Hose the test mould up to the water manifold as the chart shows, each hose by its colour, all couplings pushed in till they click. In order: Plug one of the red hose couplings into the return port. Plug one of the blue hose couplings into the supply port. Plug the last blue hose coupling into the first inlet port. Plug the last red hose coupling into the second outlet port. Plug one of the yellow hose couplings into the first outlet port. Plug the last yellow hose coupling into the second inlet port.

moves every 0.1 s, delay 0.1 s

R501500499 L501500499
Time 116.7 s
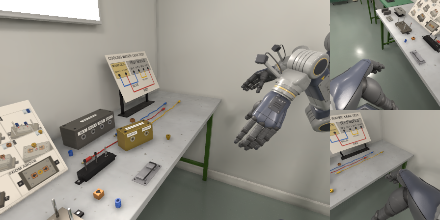C521 R602559470440578484484508598096t515488623i521606624m504606625r487607622l472604602e686579455 L558566378471582550551469580096t515512623i521394624m504394625r487393622l472396602e639567402

Lm500502500
R501499500 Li498500500m500519499r500511501l500502501
L501499500i496500500m500544485r500542494l502524507
Li495500500m502555462r502563467l506554496
Lm502541456r503551448l507561468
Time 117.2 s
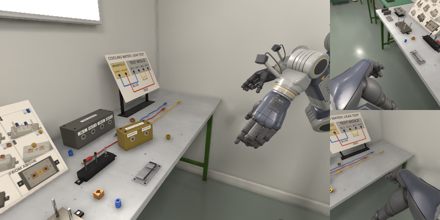C521 R602559470440578484484508598096t515488623i521606624m504606625r487607622l472604602e686579455 L558566378472582550551469580086t515512623i518395624m504428617r487423620l473411608e639567402

Li498500500m502517469r502523457l505538455
Ll501511465
Lm500501494l500500486
Lm500500496r500500498l500499494
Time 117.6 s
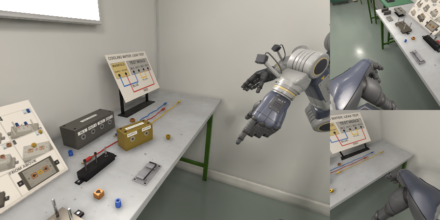C521 R602559470440578484484508598096t515488623i521606624m504606625r487607622l472604602e686579455 L558566378472582550551469580072t515512623i516395624m506456579r490461571l479462566e639567402

Rm500498500 Lm500500497r500500498
Ri498500500m500481499r500489501l500498501 Lr500500498
Ri496500500m500456485r500458494l502476507 Lr500500498
Ri495500500m502445462r502437467l506446496
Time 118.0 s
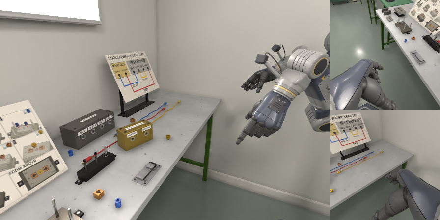C521 R602559470440578484484508598096t515488623i520606624m504594625r487599622l472602603e686579455 L558566378472582550551469580072t515512623i515394624m506456575r490461568l478461560e639567402

Rm502459456r503450448l507439468 Lr500500498
Ri498500500m502483469r502477457l505462455 Lr500499499
Rl501489465 Lr500499499
Rm500499494l500500486
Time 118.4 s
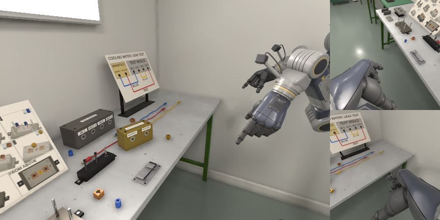C521 R602559470440578484485508598072t515488623i516605624m506544579r490540572l479538570e686579455 L558566378472582550551469580072t515512623i515394624m506456575r490460567l478461560e639567402

Rm500500496r500500498l500501494
Rm500500497r500500498 B501502499
Rr500500498 B504506498
Rr500500498 B508512496
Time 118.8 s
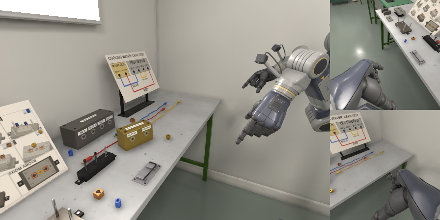C521 R602559470440578484485508599072t515488623i515605624m506544575r490539569l478539560e685579454 L558566378471582550551469580072t515512623i515394624m506456575r490460566l478461560e639567402

B511518494
Rr500500498 B515523492
Rr500501499 B519529491
Rr500501499 B522534489
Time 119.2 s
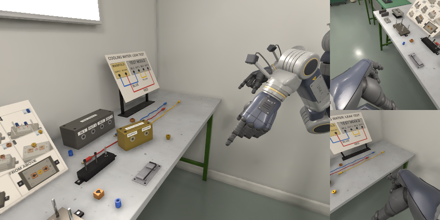C521 R595559467439578486487508599072t515488623i515605624m506544575r490539567l478539560e679579450 L548566375472582551553469579072t515512623i515394624m506456575r490460566l478461560e632567398

B525538487
B528542486
B530547485
B532550483
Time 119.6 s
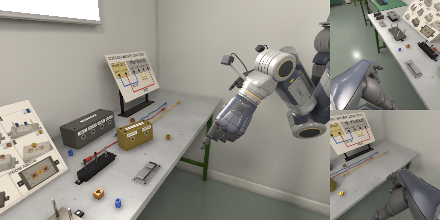C521 R579559460439578488491508599072t515488623i515605624m506544575r490540566l478539560e663579440 L529566371475582552556469577072t515512623i515394624m506456575r490460566l478461560e614567390

B535553482
B537555482
B538557481
B538559480
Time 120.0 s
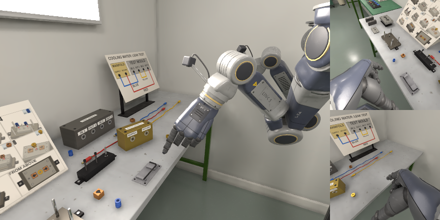C521 R560559452438578491495508600072t515488623i515605624m506544575r490540566l478539560e641579428 L506566366477582553560469574072t515512623i515394624m506456575r490460566l478461560e589567380

B539559480
B539559480
B538559481
B538558481
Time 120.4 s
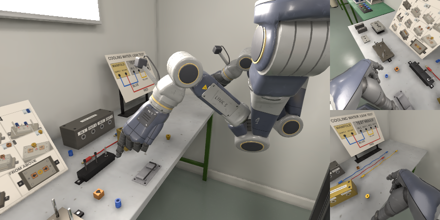C521 R533559444438578495502508600072t515488623i515605624m506544575r490540566l478539560e615579415 L473566361481582554565469570072t515512623i515394624m506456575r490460566l478461560e561567371

B537556481
B535554482
B533551483
B532547484
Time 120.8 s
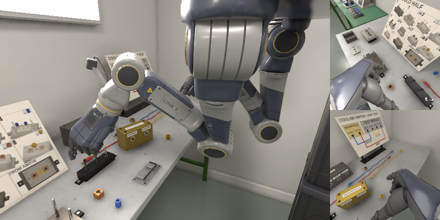C521 R512559438438578499507508599072t515488623i515605624m506544575r490540566l478539560e590579404 L448567358484582555568469566072t515512623i515394624m506456575r490460566l478461560e533567363

B529544485
B526540487
B523535488
B520530490
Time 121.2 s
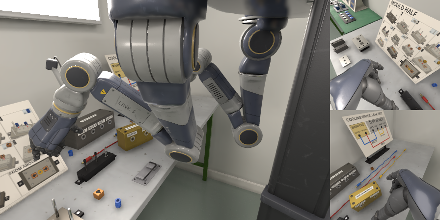C521 R492559434438578502512508599072t515488623i515605624m506544575r490540566l478539560e570579397 L424567358487582556571469563072t515512623i515394624m506456575r490460566l478461560e511567358

B516526492
B512520493
B509514495
B505508497
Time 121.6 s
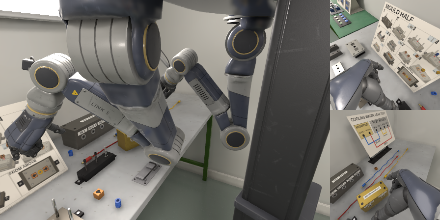C521 R482559432438578503515507599072t515488623i515605624m506544575r490540566l478539560e558579393 L412567358488582556573469561072t515512623i515394624m506456575r490460566l478461560e498567356

hold
hold
hold
hold
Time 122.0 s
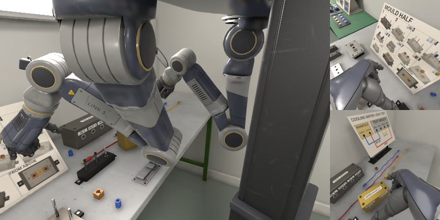C521 R481559432438578504515508599072t515488623i515605624m506544575r490540566l478539560e556579392 L411566358488582556573469561072t515512623i515394624m506456575r490460566l478461560e496567356

R499500499
hold
hold
hold
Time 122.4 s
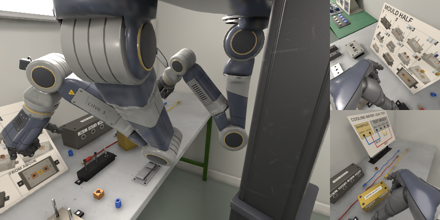C521 R481559432438578503515508599072t515488623i515605624m506544575r490540566l478539560e556579392 L411566358488582556573469561072t515512623i515394624m506456575r490460566l478461560e496567356

hold
hold
L499498500500500501500
L496496501501501502500
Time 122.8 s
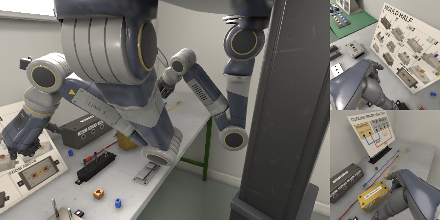C521 R481559432438578503515508599072t515488623i515605624m506544575r490540566l478539560e556579392 L411566358488582556573469561072t515512623i515394624m506456575r490460566l478461560e496567356

L493493502501501503500
L491490503501501505500
L489488504502502507500e492502499
L487485504502502508500e489503499
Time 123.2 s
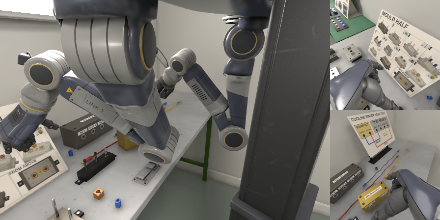C521 R481559432438578503515508599072t515488623i515605624m506544575r490540566l478539560e556579392 L407563360484580558576473559072t515512623i515394624m506456575r490460566l478461560e494566357

L485482504502503509500e487502501
L483479504502503510500e486501501
L481476504501503512500e484501501
L480473505501503513500e483502500
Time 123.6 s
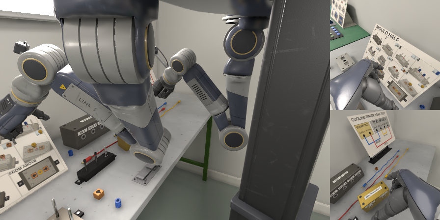C521 R481559432438578503515508599072t515488623i515605624m506544575r490540566l478539560e556579392 L400554362476576560582482555072t515512623i515394624m506456575r490460566l478461560e488567358

L480470505501504514500e481502499
L480467504501504515500e480502497
L480465503500504516500e478502497
L481463502499504518500e478503494
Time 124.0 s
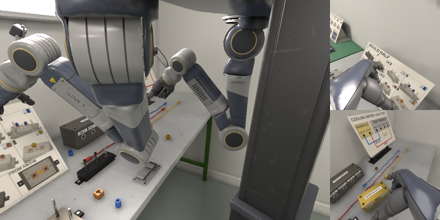C521 R481559432438578503515508599072t515488623i515605624m506544575r490540566l478539560e556579392 L390540364464569563587500550072t515512623i515394624m506456575r490460566l478461560e479568358

L482462502499504518500e477503492
L484461502498504518500e476503490
L486460502497504519500e476503487
L488460502495504520500e476503485
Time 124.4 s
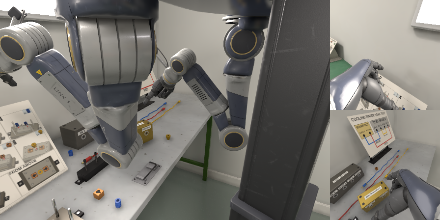C521 R481559432438578503515508599072t515488623i515605624m506544575r490540566l478539560e556579392 L381523366450559563586526544072t515512623i515394624m506456575r490460566l478461560e468568355

L490462502494504520500e477503483
L492464503494504519500e477502480
L494466504493504518500e478502478
L496469505492504518500e480502476
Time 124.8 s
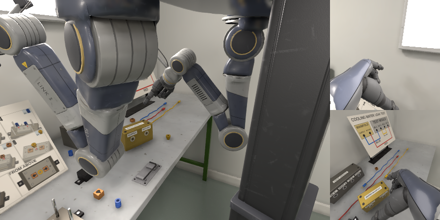C521 R481559432438578503515508599072t515488623i515605624m506544575r490540566l478539560e556579392 L376506367439549561577553534072t515512623i515394624m506456575r490460566l478461560e457569349

L499473505491505517500e482502474
L500479506490505516500e483502472
L500483507490505515500e485502470
L500488508490505514500e488501469
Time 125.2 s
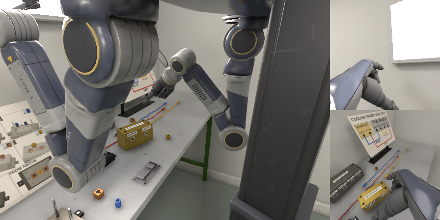C521 R481559432438578503515508599072t515488623i515605624m506544575r490540566l478539560e556579392 L375496370431542559563575520072t515512623i515394624m506456575r490460566l478461560e448569338

L501493508490505512500e491501469
L503497510490506510500e491500469
L505496514492507509500e489496469
L509494519495510506500e484491470
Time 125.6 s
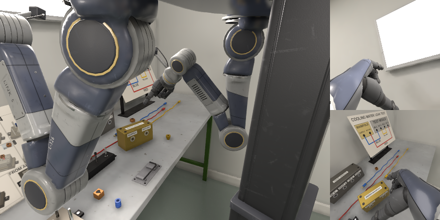C521 R481559432438578503515508599072t515488623i515605624m506544575r490540566l478539560e556579392 L374493374429539559551586504072t515512623i515394624m506456575r490460566l478461560e443569324

L514493525497514503500e478485470
L517495529497516499500e474479470
L518501529496515496500e474475469
L517509526495514494500e477472467
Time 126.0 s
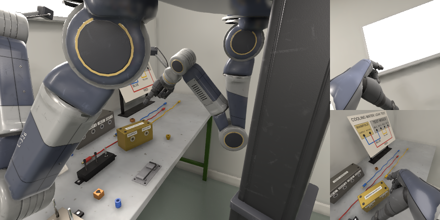C521 R481559432438578503515508599072t515488623i515605624m506544575r490540566l478539560e556579392 L381491387442541570547588487072t515512623i515394624m506456575r490460566l478461560e433563311

L514517521493512492500e481471465
L511524515491510490500e485470466
L508530509491507488500e489470466
L505534503491505487500e493471467
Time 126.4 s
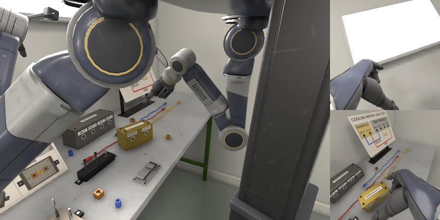C521 R481559432438578503515508599072t515488623i515605624m506544575r490540566l478539560e556579392 L387501395460556572554578469072t515512623i515394624m506456575r490460566l478461560e425550296

L502536497490503487500e496471469
L500537493490500487500e498472472
L499536489491499486500e500473475
L498534486491498487500e502475477
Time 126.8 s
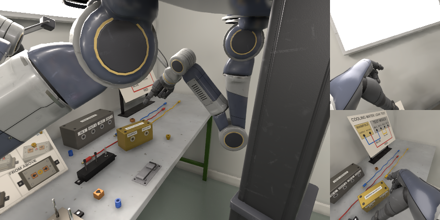C521 R481559432438578504515508599072t515488623i515605624m506544575r490540566l478539560e556579392 L387518393475573564568561458072t515512623i515394624m506456575r490460566l478461560e423538283

L498532484492497488500e503477480
L499528484493496489500e503480484
L499524484494496491500e504483486
L499520486495496492500e504486487
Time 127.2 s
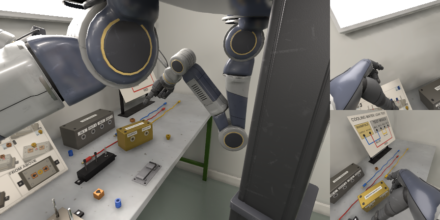C521 R481559432438578504515508599072t515488623i515605624m506544575r490540566l478539560e556579392 L386532386486583554579542456072t515512623i515394624m506456575r490460566l478461560e425529273

L499516488496496494500e503489490
L500511490497497496500e502490494
L501507494498499497500e501493496
hold
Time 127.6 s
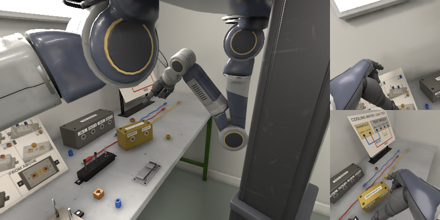C521 R481559432438578504515508599072t515488623i515605624m506544575r490540566l478539560e556579392 L385539381490586549584533458072t515512623i515394624m506456575r490460566l478461560e426524269

L501500499
hold
L502499500
hold
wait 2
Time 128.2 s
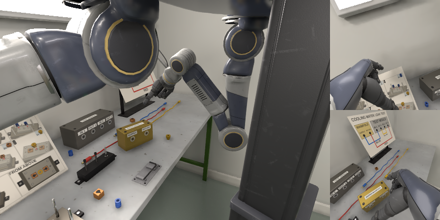C521 R481559432438578504515508599072t515488623i515605624m506544575r490540566l478539560e556579392 L385540380491587549585532458072t515512623i515394624m506456575r490460566l478461560e427523268

L503498500
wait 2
L502499500
hold
Rt500503501i500497501
R501501500t500511501i500489501
Rt500511501i500489501
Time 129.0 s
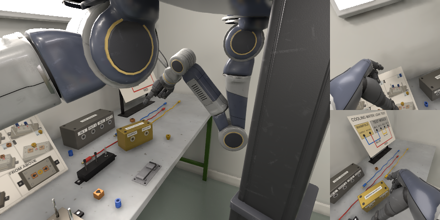C521 R481559432438578504515508599071t515488623i515605624m506544575r490540566l478539560e556579392 L386540380491587549585532458072t515512623i515394624m506456575r490460566l478461560e427523268

R502501500t500512500i500487497
Rt500509496i500487488
Rt500511490i500486483
Rt501512483i501489486
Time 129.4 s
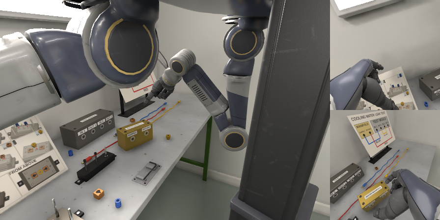C521 R481560432438578504515508599047t515503624i516586621m506544575r490540566l478539560e556579392 L386540380491587549585532458072t515512623i515394624m506456575r490460566l478461560e427523268

Rt500510486i500497494
Rt500504492i501497499
Rt500503497
R503499500i500496499m500500499r500500499l501500499
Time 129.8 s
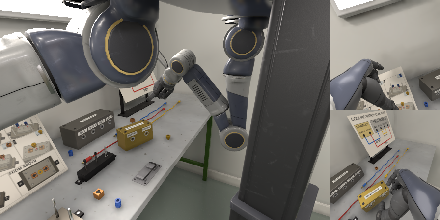C521 R481560432438578504515508599029t516516607i516577608m506544575r490540566l478539560e556579392 L386540380491587549585532458072t515512623i515394624m506456575r490460566l478461560e427523268

Rt500507499i501492498m500500497r500500497l501500498
Rt500501500i500501500m500499500r501500500l501500500
Rm500500501r500500501
Rl500500501
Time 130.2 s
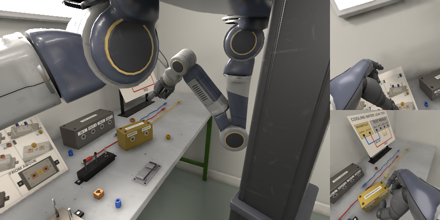C521 R481559432438578504515508599021t516521606i517570607m506544573r490540565l479539559e557579392 L386540380491587549585532458072t515512623i515394624m506456575r490460566l478461560e427523268

R500500499
R495500497500498500500
R485500491500493501500
R473501484500488501500
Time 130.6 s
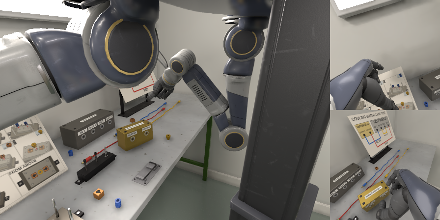C521 R481560432438578503515508599026t516519607i517575608m506544574r490540566l479539560e556579392 L386540380491587549585532458072t515512623i515394624m506456575r490460566l478461560e427523268

R462501476500484501500
R454500468500480502500e479498512
R448500460501476502500e476497516
R445501454502473501500e472495518
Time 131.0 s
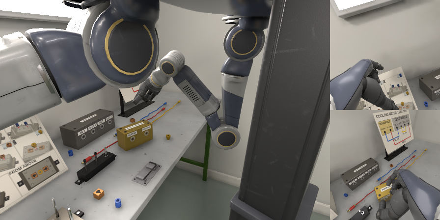C521 R464560421438577488490508599026t516519606i517575608m506544574r490540566l479539560e549579396 L386540380491587549585532458072t515512623i515394624m506456575r490460566l478461560e427523268

R445502447503471500500e468493520
R449505443505470500500e468490523
R454510443506470498500e468486526
R461517448507471496500e468482529
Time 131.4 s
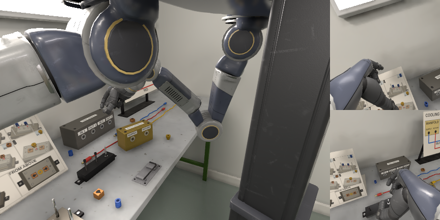C521 R439562398448579467450503586026t516519606i517575608m506544574r490540566l479539560e535576405 L386540380491587549585532458072t515512623i515394624m506456575r490460566l478461560e427523268

R468524457508473495500e469479531
R474531470509476493500e471476532
R479536485510480491500e474472532
R484540501510484490500e477470531
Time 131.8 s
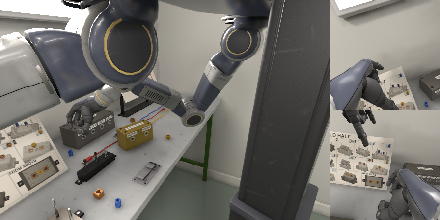C521 R424573378471587461420500559026t516519606i517575608m506544574r490540566l479539560e521566418 L386540380491587549585532458072t515512623i515394624m506456575r490460566l478461560e427523268

R487540517510489490500e481469530
R490537531510493491500e484469528
R492533541510497492500e488469526
R494527546509499493500e490471522
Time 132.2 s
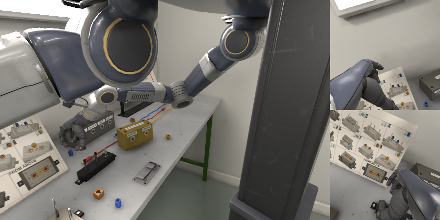C521 R418590385491595472410505544026t516519606i517575608m506544574r490540566l479539560e512553431 L386540380491587549585532458072t515512623i515394624m506456575r490460566l478461560e427523268

R495520547507501494500e493474518
R497514543506502495500e494478514
R499508536506503497500e496483510
R500504526504502498500e497488507
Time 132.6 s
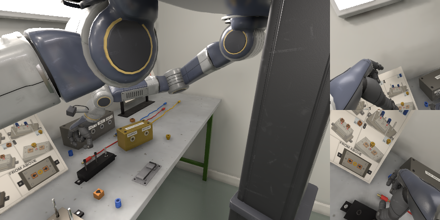C521 R416601405501599483411509546026t516519606i517575608m506544574r490540566l479539560e509542439 L386540380491587549585532458072t515512623i515394624m506456575r490460566l478461560e427523268

R501502515502501499500e498493503
hold
hold
hold
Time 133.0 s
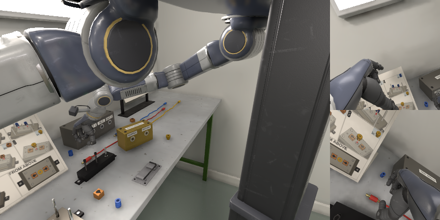C521 R416602413503599487413509548026t516519606i517575608m506544574r490540566l479539560e509538441 L386540380491587549585532458072t515512623i515394624m506456575r490460566l478461560e427523268

hold
R501499500
R501503500t500505500i500495500 Lt500495501i500504501
R502515500 Lt500488501i500511501
R502528500i500495500 Lt500488501i500512501
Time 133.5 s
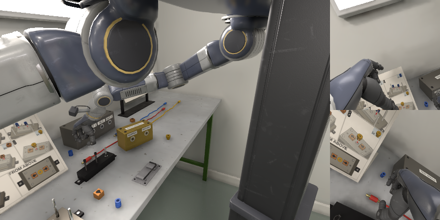C521 R416602413503599487413509548026t516519606i517575608m506544574r490540566l479539560e509538441 L386540380491587549585532458072t515512623i515395624m506456575r490460566l478461560e427523268

R502533501500499500500i501495500 Lt500489499i500514495
R502532500i501495500e499510491 Lt500490493i500513487
R502526500t501502500i501495500e498507492 Lt500487485i500513483
R502518500t501503500i500495500e498505493 Lt501489484i501510488
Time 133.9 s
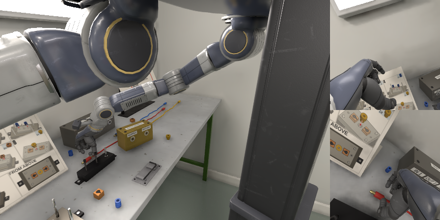C521 R416616413503599486412509547017t516524607i517567608m506544574r490540566l479539560e509544437 L386540380491587549585532458044t515495623i516415620m506456575r490460566l478461560e427523268

R502509500t501504500i500495500 Lt501489489i501510495
Rt500504500i500495500 Lt501491496i501503500
R502501500t500504500i500495501 Lt500492497i501506497m500500498r500500498l501500498
Rt500504500i500495501 Lt500498499i500504499m500500499r500500499l501500500
